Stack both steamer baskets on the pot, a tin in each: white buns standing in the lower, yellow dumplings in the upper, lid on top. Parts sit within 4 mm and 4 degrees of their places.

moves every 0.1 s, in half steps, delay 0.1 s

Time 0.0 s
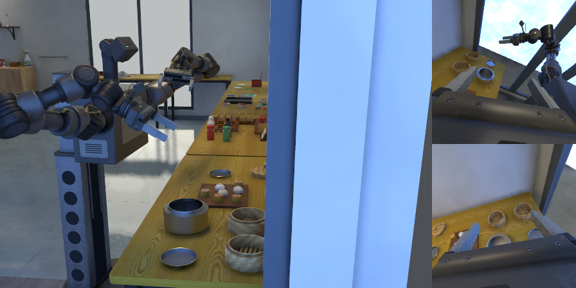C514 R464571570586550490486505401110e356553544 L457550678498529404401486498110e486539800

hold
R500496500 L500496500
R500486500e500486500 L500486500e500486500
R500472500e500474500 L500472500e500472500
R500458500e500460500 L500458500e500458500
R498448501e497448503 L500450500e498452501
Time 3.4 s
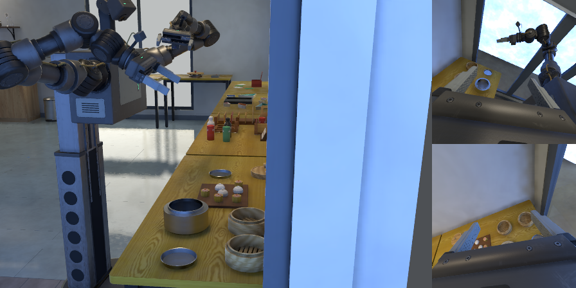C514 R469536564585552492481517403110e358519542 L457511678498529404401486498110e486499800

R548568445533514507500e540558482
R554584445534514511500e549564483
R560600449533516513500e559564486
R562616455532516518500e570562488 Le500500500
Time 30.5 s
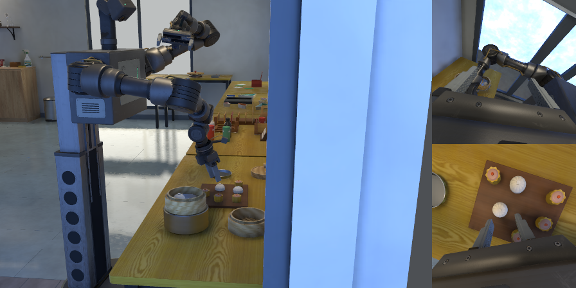C514 R497642669529594515546500411046e472548603 L457511678498529404401486498110e486499800

hold
hold
hold
hold
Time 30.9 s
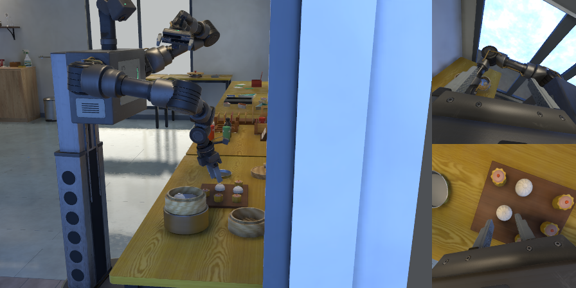C514 R498644671529594516548500412046e472550605 L457511678498529404401486498110e486499800

R508522503
R513544506499498498497
R514556508e500534522
R514548508e499528520
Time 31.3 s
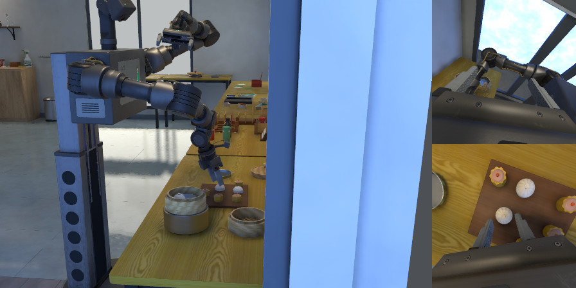C514 R500649672529594516549500413043e472552606 L457511678498529404401486498110e486499800

R508528505500500500497
hold
R500500500500500500497
hold
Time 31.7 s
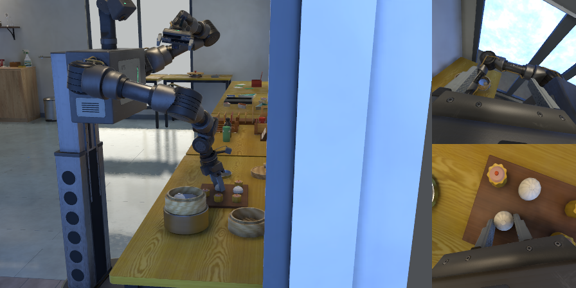C514 R501654673529594516549500413040e472556609 L457511678498529404401486498110e486499800

hold
R500498500500500500496
R500498500500500500509
R500498500500500500497
R500500500
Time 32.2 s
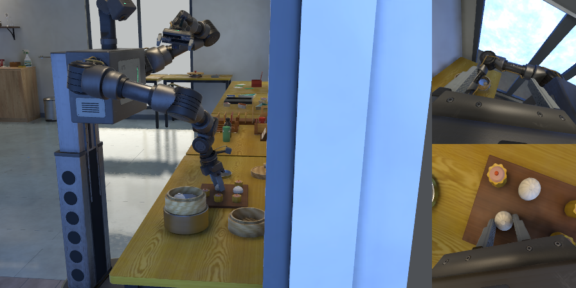C514 R501654673529594516549500413037e472556609 L457511678498529404401486498110e486499800

hold
R500496500500500500496
R498480501500500500509
R499456496500500500497
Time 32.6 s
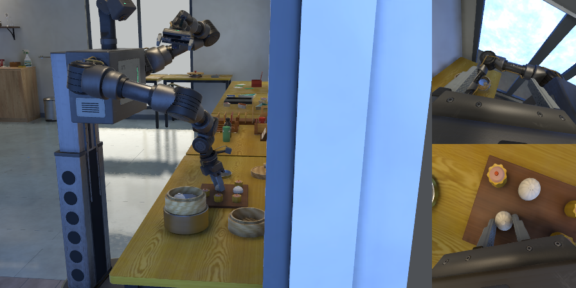C514 R501654673529594516549500413035e472556609 L457511678498529404401486498110e486499800

R495428481500500500496
R486412458500498500509
R478414431500496500500
R470428409500494500500
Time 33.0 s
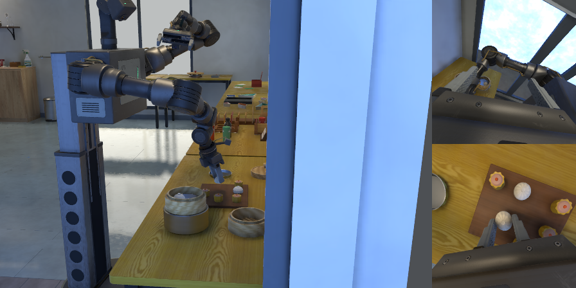C514 R500642670529594516549500413034e472548604 L457511679498529404401486498110e486499800

R464444394501494502500
R462452388501494502500e441452390
R462458384500494500500
R460464385498494501500
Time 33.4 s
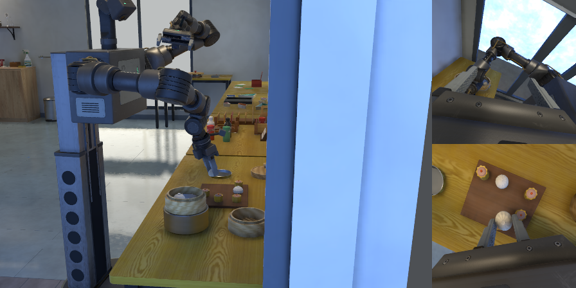C514 R494630651529594518552500415034e464537584 L457511678498529404401486498110e486499800

R460470383498494501500
R462472382500494500500
R462480382500494500500
R462484382500494500500e391490415
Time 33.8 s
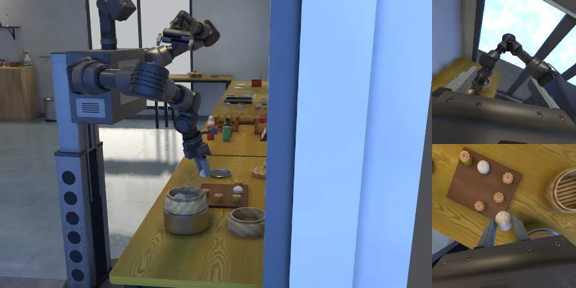C514 R487624629528594518556500417034e447532563 L457511678498529404401486498110e486499800

R461492386501492502500e391492428
R464494394500494500500e396496439
R470500415500496500500
R479500439498496501500
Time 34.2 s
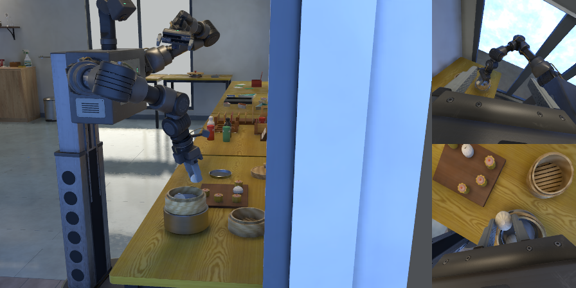C514 R479621607527594520559500420034e426531548 L457511678498529404401486498110e486500800

R490504468
R498502488
hold
hold
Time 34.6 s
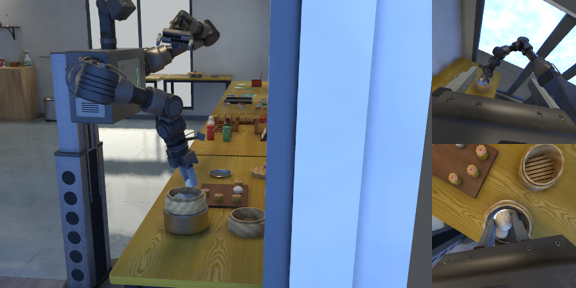C514 R477622599526594520561500421034e419532545 L457511678498529404401486498110e486499800

hold
R500510500
R500520500
R500534500
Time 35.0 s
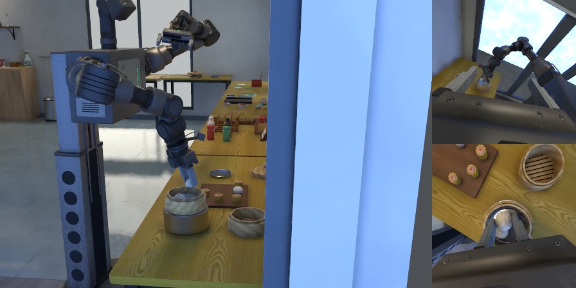C514 R477622599526594520561500421034e419532545 L457511678498529404401486498110e486499800

R500542500
R500546500501502497500
R500542500
R500534500
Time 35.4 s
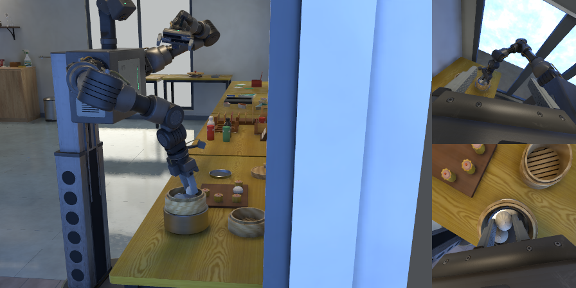C514 R477630599527594520561500421034e420536545 L457511678498529404401486498110e486499800

R500524500
R500514500
R498506501500500500510
R500500500500498500509
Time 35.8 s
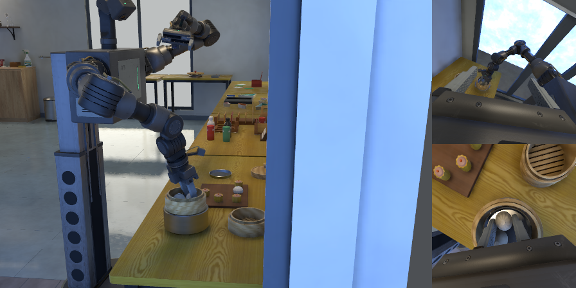C514 R477635599527594520560499420034e420540545 L457511678498529404401486498110e486499800

hold
hold
hold
hold
R498482501
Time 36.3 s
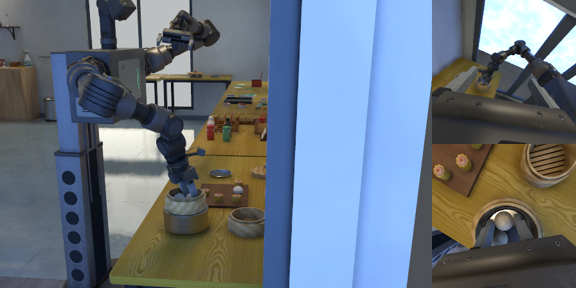C514 R477635599527594520561499421043e420540545 L457511678498529404401486498110e486499800

R501460502500502500500e501470497
R508434514500504500500e508456503
R518420530500508500500
R532430556500514500500
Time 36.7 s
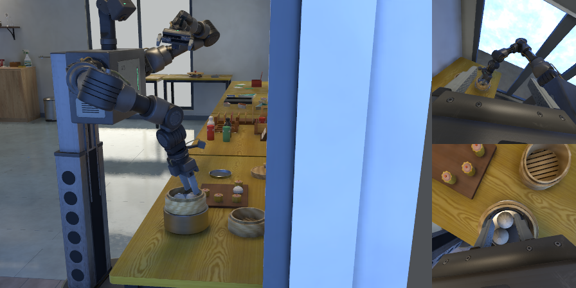C514 R478627600528594520560499420043e420535545 L457511678498529404401486498110e486499800

R547452578500520500503
R557482594500522500500
R561504599500524500500
R558524598500524500500e613508588
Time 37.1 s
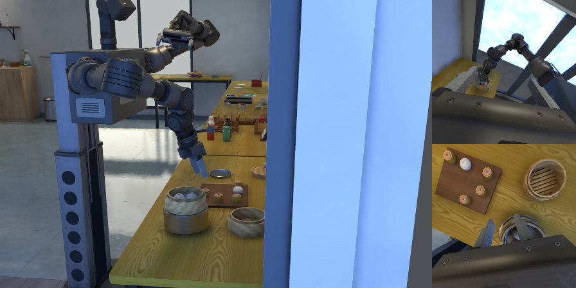C514 R486619615530594516549499413046e434529553 L457511678498529404401486498110e486499800

R558532596500524500500e607514596
R554540593500524500500e595524599
R554542591502524499500e586532598
R551548590501524497500e576536599
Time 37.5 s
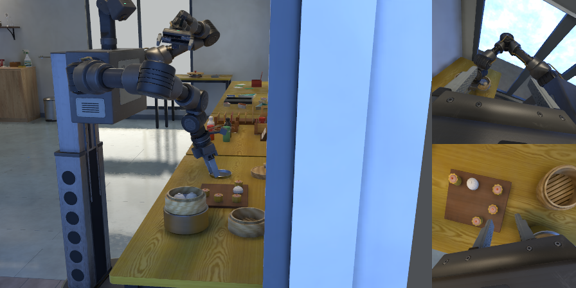C514 R497625633532594511534500406046e454532571 L457511678498529404401486498110e486499800

R553548589501522497500
R551550590499522498500
R550550588500522500500
R549550584500522500500
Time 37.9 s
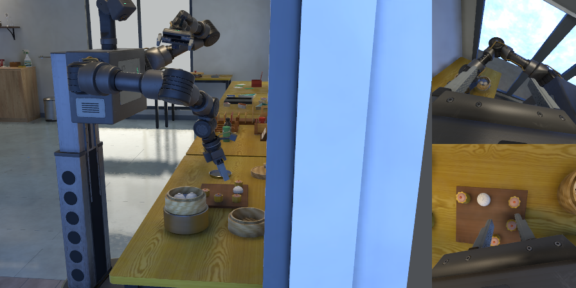C514 R507635650534594506520500402046e467539591 L457511678498529404401486498110e486499800

R544546575501520497500
R535536559501516497500
R525526542499510498500
R512512521
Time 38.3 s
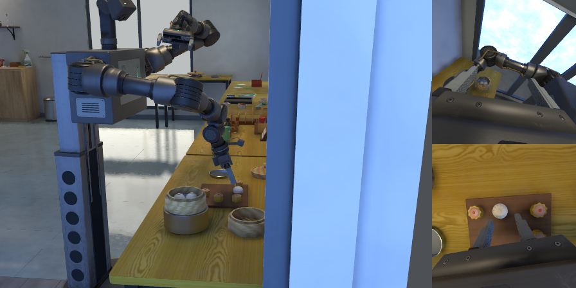C514 R515643664535594503507500400046e473548609 L457511678498529404401486498110e486499800

R503504507500502500500
hold
R501500497
hold
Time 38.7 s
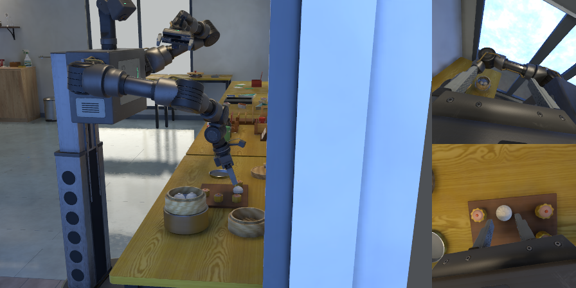C514 R516644665535594502506500400046e474550613 L457511678498529404401486498110e486499800

R500500500
R503512501
R511532500501498497500
R517548500501498497497
